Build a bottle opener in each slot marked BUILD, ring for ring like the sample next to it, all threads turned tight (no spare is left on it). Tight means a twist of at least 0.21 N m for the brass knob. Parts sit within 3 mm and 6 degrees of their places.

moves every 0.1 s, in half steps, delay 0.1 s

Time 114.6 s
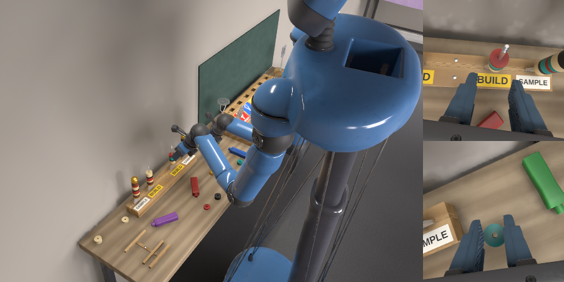C540 R501802610462585536571503570027e594752552 L474787566459584536564498577042e537749476

R459424431497484504500 L559524424502504502500
R455428431497484504500 L557532426500506500500
R451430432497482504500 L555534426498506500500
R451436434496484503500 L553536428496504499500
R449442438496486501500 L550536433496504497500
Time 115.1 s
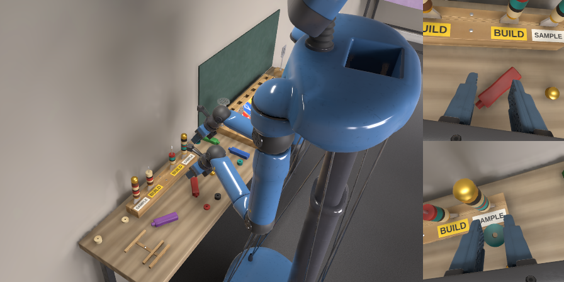C540 R489779589453584526558507581027e590753554 L492794543460583539568498574042e552752447

R447454447496486501500 L543534440494504497500
R446466455496486503500 L536532449494504497500
R447484465498486502500 L527530462494504497500
R452498474498488498500 L521528473496502497500
R460508485 L514524484
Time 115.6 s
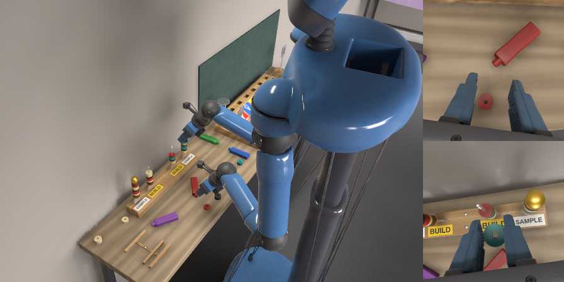C540 R474770576449584518547509588027e576752556 L502803529464586536570500571042e558750435

R469516496497498496500 L507518493498500498500
R480518501 L502510498
R490514501
hold
R500500500 L502498500
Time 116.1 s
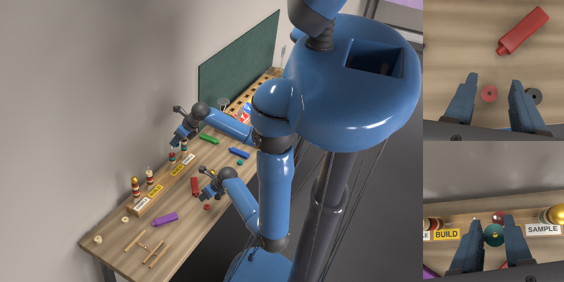C540 R468774575451586516545509589027e572751556 L504807527465587535570500571042e558750434

hold
R500500500
R498502502 L500504500
R489502508500498498500 L500518498
R481502511 L502534498
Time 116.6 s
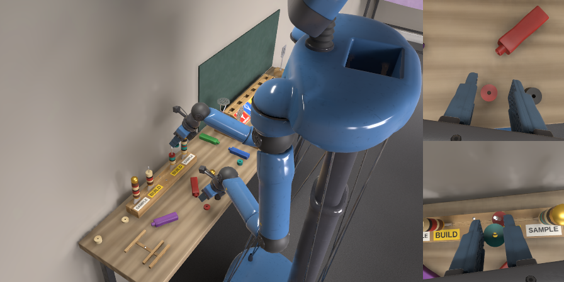C540 R468774575451586516545509589027e571751556 L504807527465587535570500571042e558750434

R479504511 L502546498
R481506511 L500548500
R489506508 L500542500
R494508503 L502532498
R498510500 L502518498
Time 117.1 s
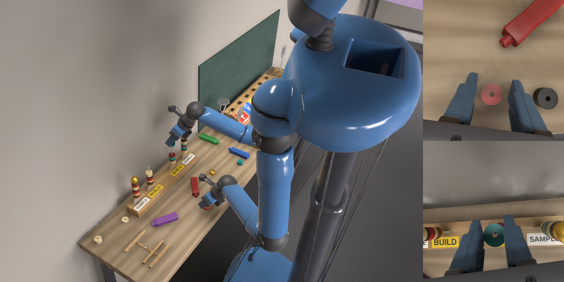C540 R463776577452586515544509589027e567750558 L504818527465587535570500571042e557750436

R502514500
R502516502
R502516502
R502516502
R500514502
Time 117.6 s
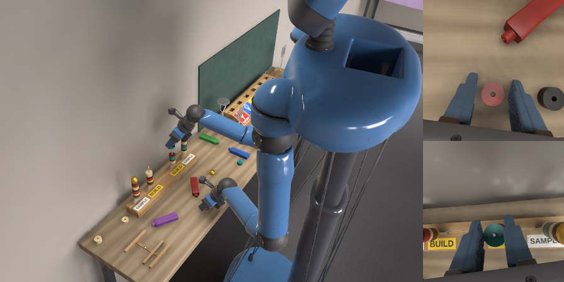C540 R463780578451586515544509589027e568750557 L504821527465587535570500571042e557750436

R500510500
hold
hold
L500500500500500500460
hold
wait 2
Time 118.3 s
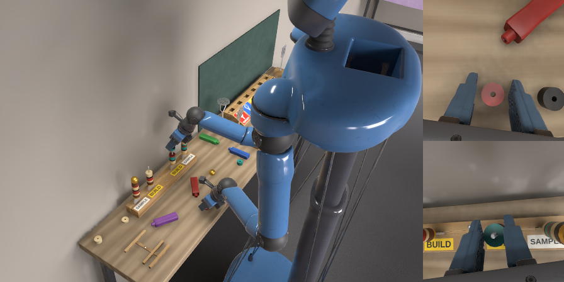C540 R463782578451586515544509589027e569750557 L504821527465587535570500571042e557750436

hold
hold
hold
hold
R500504498507500495500
R500512498513500492500
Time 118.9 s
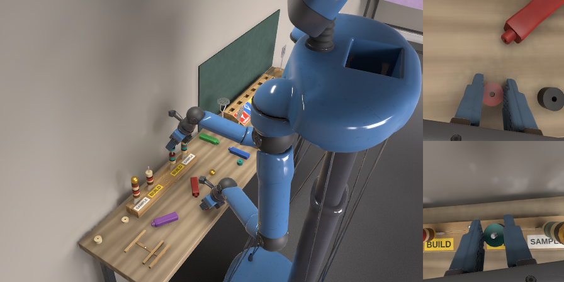C540 R463782578452586516545508589027e568750557 L504821527465587535570500571028e557750436

R499522496511500494500
R500530498506500497500
R500528498
R500522500502500500514
R500512500
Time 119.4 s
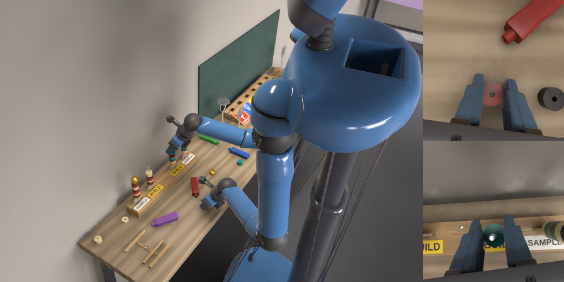C540 R463788577455587522545501589027e568750557 L504821527465587535570500571028e557750436

hold
hold
hold
hold
R504496499 L500496500
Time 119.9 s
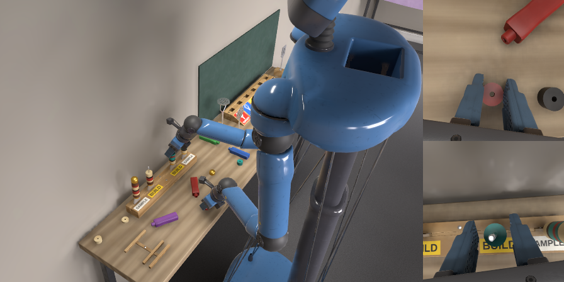C540 R463790577455587523545500589041e568750556 L504821527465587535570500571028e557750436

R516486496 L498480502
R531474494500502500500 L490460503
R554466499500504502500 L473442506504494501500
R573460506501508504500 L455428510506488503500
R589462519504518503500 L439424514508484503500
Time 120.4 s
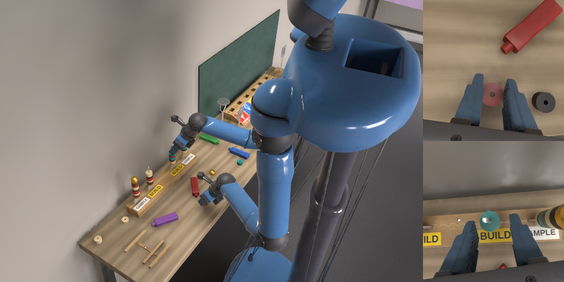C540 R470785576455586523546500589041e574751556 L501813528464586536569499572028e558750436

R597466530506528499500 L428426518508482501500
R596472542505532495500 L422432518506480499500
R592476554505534495500 L418434519504480497500
R587480563503532496500 L418438519502482498500
R584482570501528496500 L418440519501484496500
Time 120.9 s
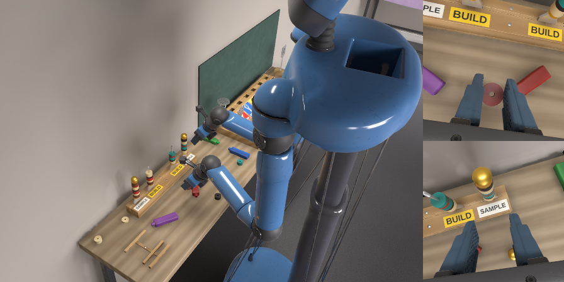C540 R495776586463585537566496575041e592753554 L481793532458584535556494583028e553752448

R582482574501524496500 L422446518501486496500
R579484576502522498500 L428450518499488496500
R579488576500524498500 L434456517499490496500
R579488576500524498500 L439462514499492496500
R578488574500526498500 L445470513500494498500
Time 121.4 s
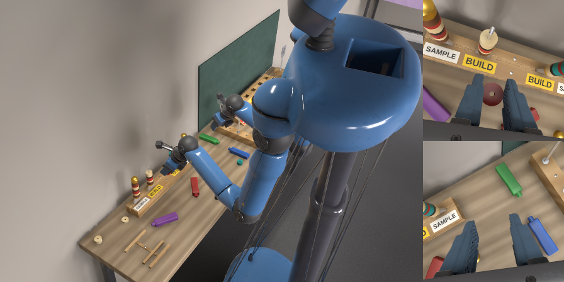C540 R518771605474586544582495558041e600752549 L460778537457585530545491589028e538751465

R580488574499528496500 L453478512498496498500
R582486574501528496500 L461486511498496498500
R584484574503530496500 L469494510500496498500
R584484574505530495500 L479502507
R583486576506530497500 L486506504500500500500
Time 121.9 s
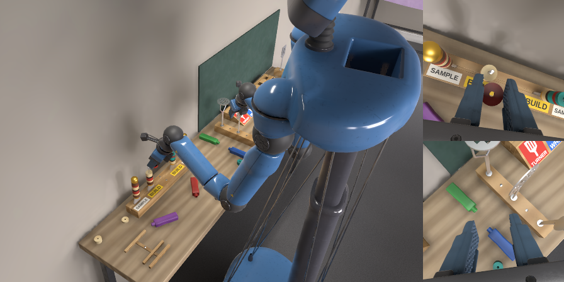C540 R540767625488586549593493535041e598752546 L448773541458587527540491591028e528748473

R581494578504528499500 L494506501
R579504576502526500500
R576518573500526502500
R576536569499524504500
R575550561499522504500
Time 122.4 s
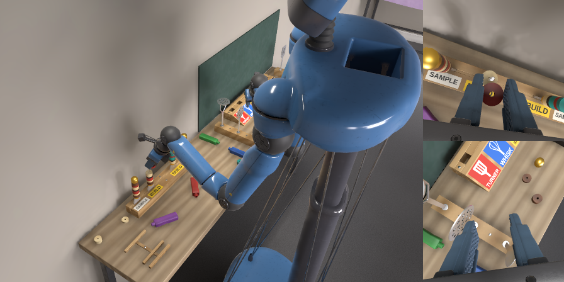C540 R564769647501586552599494508041e590753551 L446774541458587527540491591028e527748474

R574556553499522506500
R577558550501522506500
R579558550504524503500
R573560547506524503500
R562566540506520503500
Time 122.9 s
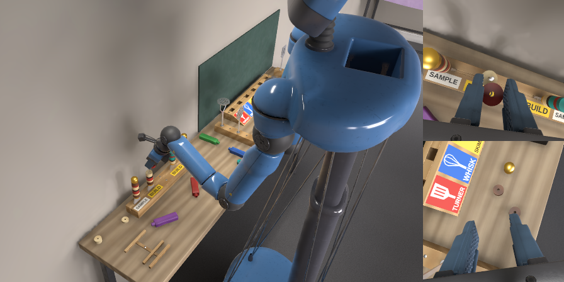C540 R582783660507586551599499489041e589753554 L446774541458587527540491591028e527748474

R544570528502516502500
R528570516500512500500
R515560510498508500500
R509548505496504501500
R504534501496502499500
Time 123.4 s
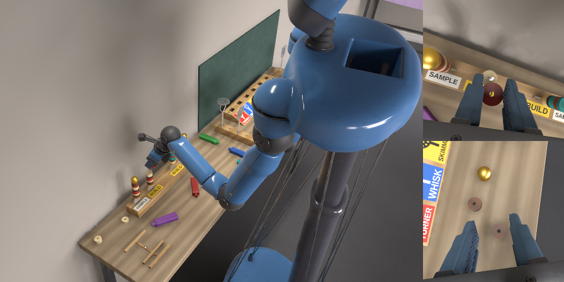C540 R593802667512586550597501475041e589753558 L446774541458587527540491591028e527748474

R500524500
R500512500498500500500
hold
R500498500
hold
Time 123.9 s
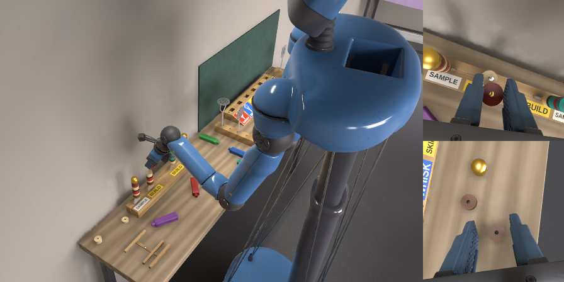C540 R594806667513587548597500474041e589752559 L446774541458587527540491591028e527748474

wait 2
R500518502 L490502503
R500538502 L481502509
R500548500 L479504511
R500548500 L483506508
R500542500 L490508503
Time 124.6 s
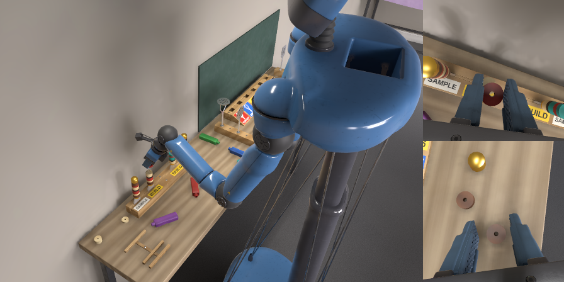C540 R593813668513587548597500474041e589752560 L443775543458587527540491591028e524747476

R500534500 L496506503500500500500
R500518500 L500510500
L500514500
L500516498
L497516496
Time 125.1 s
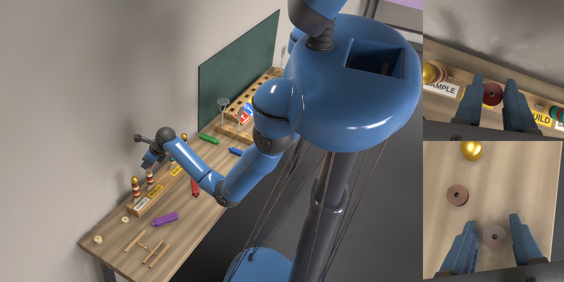C540 R593821668513587548597500474041e589752562 L441778543459587527540491591028e524746476

R500500498 L498516498
L500514498
L502508500
hold
hold
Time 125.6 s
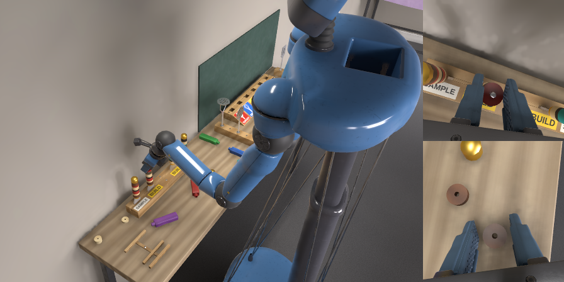C540 R593821668513587548597500474041e589752561 L441782543458587527540491591028e524747476

R502500500500500500460
hold
hold
hold
hold
hold
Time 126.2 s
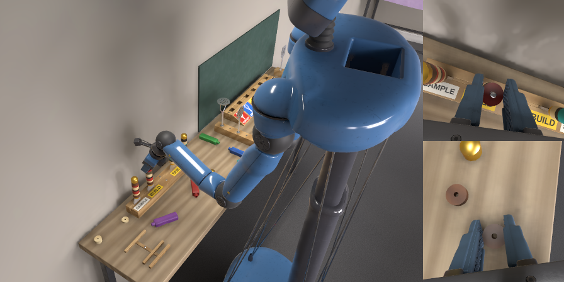C540 R594821668513587548597500474027e589752561 L441782543458587527540491591028e524747476

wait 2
L500502500494500503500
L500504502491500505500
L503506504491500507500
L502508502491500507500
L500512500
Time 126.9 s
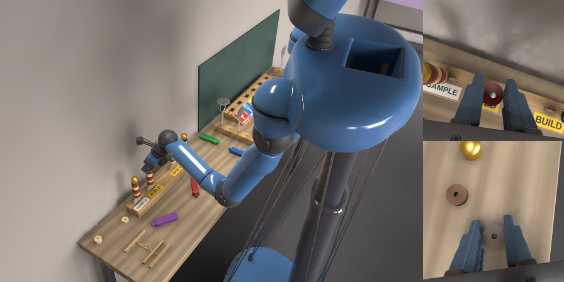C540 R594821668513587548597500474027e589752561 L441783543454587521540499591028e525747477

L500514500498500500514
L500510500
hold
hold
hold
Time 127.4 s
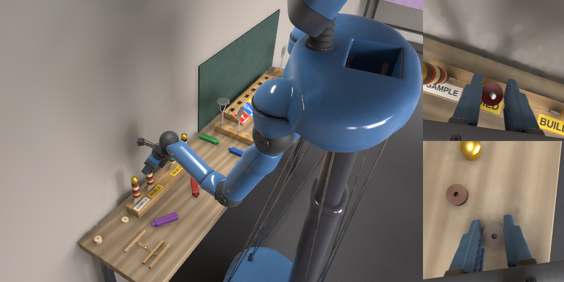C540 R594821668513587548597500474027e589752561 L441786544454587520540500591037e525747477

hold
R500496500 L502498498
R500478500502500500500 L513486492
R498458500 L528472482502500502500
R494434497504498501500 L537462459505498505500
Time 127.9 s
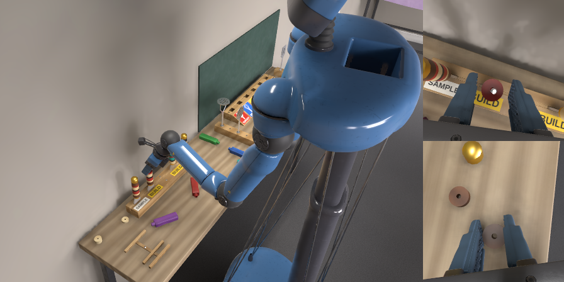C540 R593818668513586549597500474027e589752561 L443783543454586520540500591042e526747476

R489414495506494503500 L538456436509496509500
R481402494505492505500 L521470415509492511500
R473400491499490506500 L499488399508486511500
R454408484495486507500 L476508396505482507500
R438420474493482507500 L457524403503480506500
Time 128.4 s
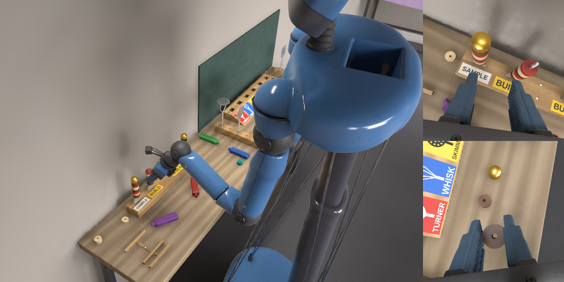C540 R586790665504586551598505483027e589753557 L447777518444580522531496595042e541752460

R427432463491480507500 L444536411501480504500
R422440456491478505500 L437540418498482502500
R423442452494478503500 L430542425498482500500
R424442447498478502500 L424542431498484500500
R426448441500478502500 L419542438498484500500
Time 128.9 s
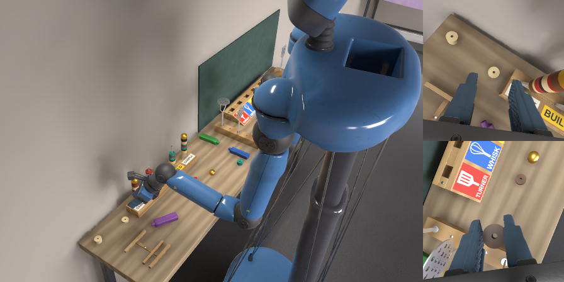C540 R566773653492588546600508503027e589753555 L429788496440579512515497599042e537752459

R425454435502476502500 L414540445498486498500
R424464431504474501500 L409538451497488496500
R426474425504472499500 L410536459497490494500
R425484423504470501500 L419532466497492492500
R425494421502470502500 L430530473497494490500
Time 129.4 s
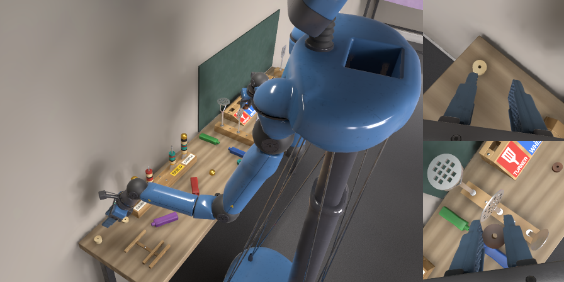C540 R548764635482587546597507525027e592752549 L408798484443582504505498600042e521748462

R423500419501470504500 L447530481497496490500
R421504422499470504500 L462528487499498490500
R421508422499470504500 L479524493499498492500
R421510422499470504500 L490518497
R419510422499470504500 L498510500
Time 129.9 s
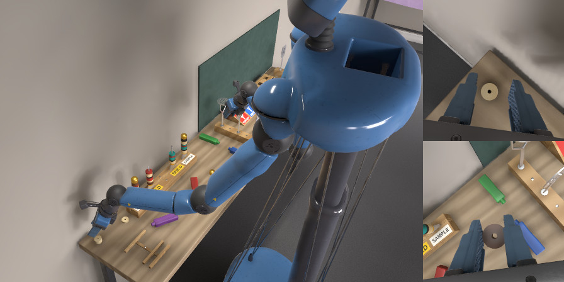C540 R524764611466586539584510553027e600751546 L396806479450586501501500600042e503740464

R417508424499472504500
R417506424499474504500 L502500500500500498500
R417504424498476502500 L500500500
R417502424500476502500
R417504424502476500500
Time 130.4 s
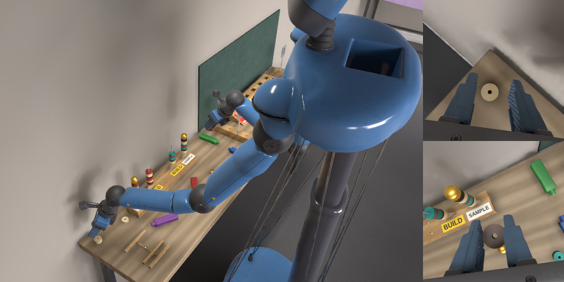C540 R504765592457585530571511570027e598752551 L396806479450587501501500600042e502739464

R419504424502476500500
R419502424502476500500
R419502424502476500500
R419504422502474500500
R419508422502472502500
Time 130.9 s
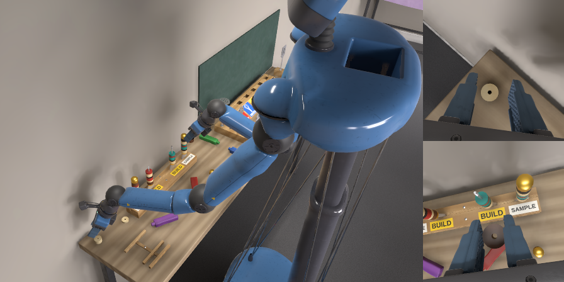C540 R482766572451585522553509584027e584752555 L396806479450587501501500600042e502739464

R419510424503472504500
R422512430501472504500
R427512435501474504500
R434512442500478502500
R441512449500482500500
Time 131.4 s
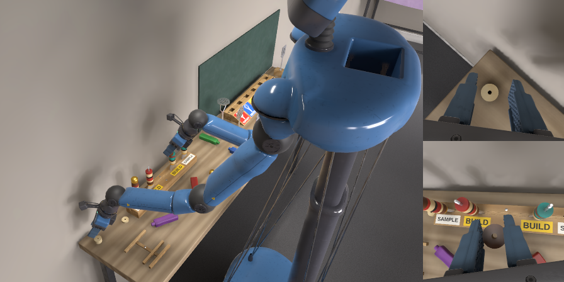C540 R460769551445583510529508596027e566750552 L396806479450587501501500600042e502739464

R448512458500486498500
R455512468499490496500
R464512474501494496500
R471512482
R481512490500498498500
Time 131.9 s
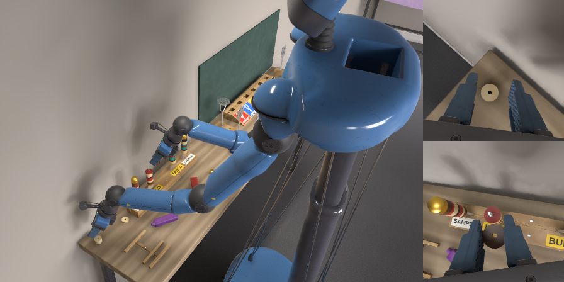C540 R449772543447585506521506598027e556746550 L396807479450587501501500600042e502739464

R490510497
R496506499
R500502500
hold
hold
R488500502 L500518500
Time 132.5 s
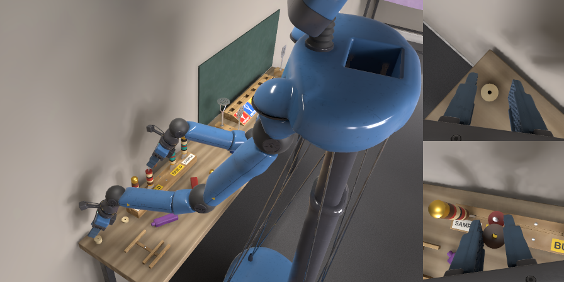C540 R446774542448585505520506598027e554745549 L396806479450587501501500600042e502739464

R478502505 L500538500
R477504507500500498500 L502546500
R481504507 L500546502
R488504504 L500542502
R496506501 L502532500
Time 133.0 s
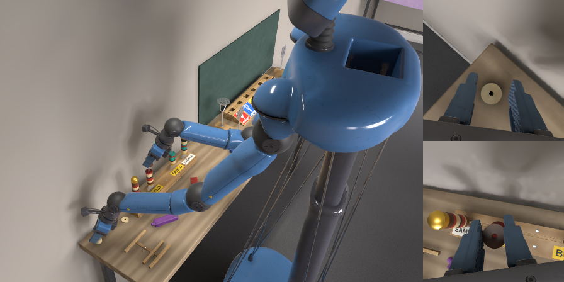C540 R441775543449586505520506598027e549743549 L396817480450587501501500600042e498736465

R498510500 L502516500
R500514500 L502504500
R502516502
R502516502
R502516502
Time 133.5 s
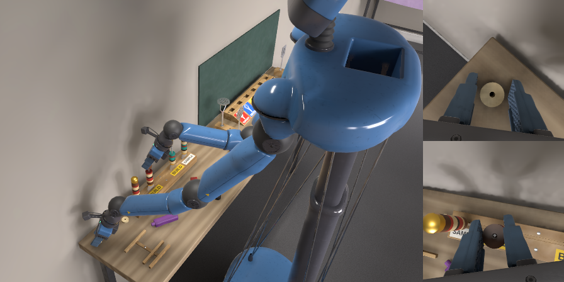C540 R441779543449586505520506598027e549743550 L396821480450587501501500600042e496735465

R502516502
hold
R502502500
hold
L500498500500500500460
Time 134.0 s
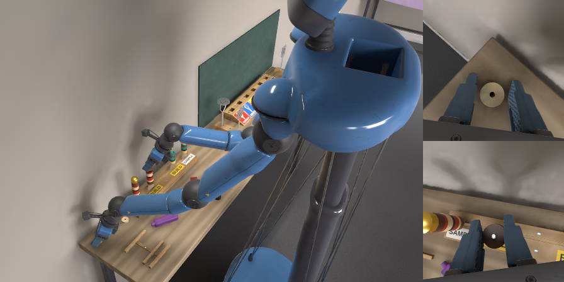C540 R441782544449586505520506598027e550744550 L396821480450587501501500600042e496735465

hold
hold
hold
hold
hold
hold
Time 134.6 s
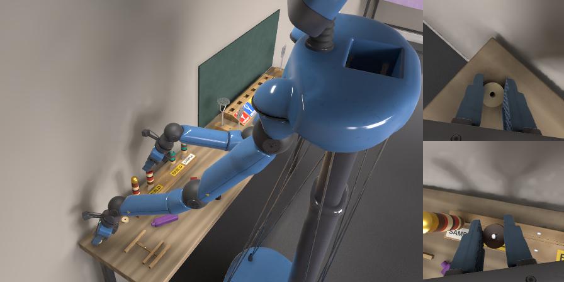C540 R441782544449586505520506598027e550744550 L396821480450587501501500600026e496735465

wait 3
R500502498504500497500
R497506496508500497500
R497508496508500497500
R500506498506500497514
R500504500504500497500
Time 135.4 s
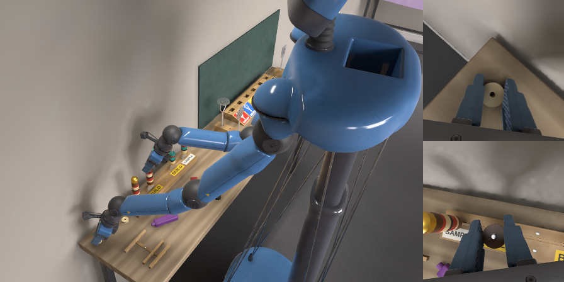C540 R441783543451586509520501598027e549743549 L396821480450587501501500600026e496735465

R500500500
hold
hold
hold
R502498500 L500496500
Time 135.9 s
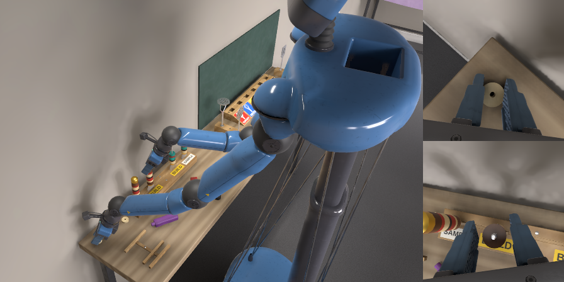C540 R441784543451587510520500598041e548743548 L396821480450587501501500600026e496735465

R516488498 L502480502500500502500
R532480496 L509462505501500504500
R552480493499498504500 L524448513501502510500
R566484493499498506500 L539438521504504518500
R580494494499498508500 L559438533505508520500
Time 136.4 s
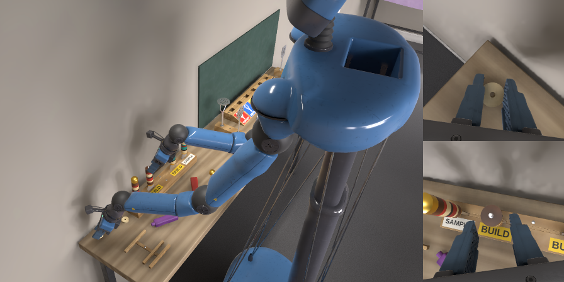C540 R449780542450586509519501598041e554746549 L399812482446584502502499600026e505741464

R590506494499496510500 L572440543504510518500
R594518496499494508500 L577446548506510513500
R593526498499494506500 L580452554505512509500
R593532498499494504500 L580456558505514505500
R592538496500492502500 L579456560504516501500
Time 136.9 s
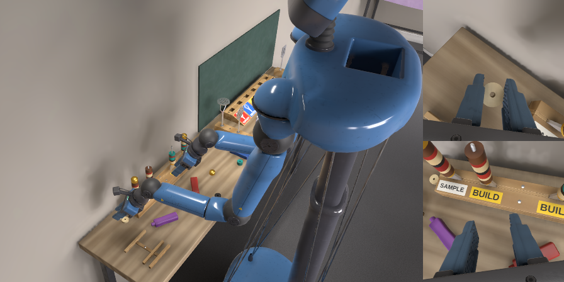C540 R477785541442582506514503599041e587753554 L422795496436576513514495599026e535751460

R590540496500492498500 L575456565504518499500
R591540498499492496500 L574456569502518500500
R589542498501492496500 L570456571502518500500
R585542499501492494500 L568456576504520497500
R574540498501492492500 L565456578504520497500
